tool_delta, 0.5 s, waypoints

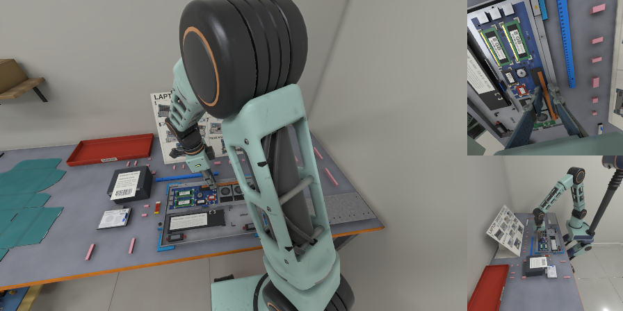R -83 545 419, 21 98 3, -14 0 99, 16. Base. Camera 1384, 0 69 72, 100 0 0

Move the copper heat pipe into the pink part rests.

R501500504500500500492 B499500500
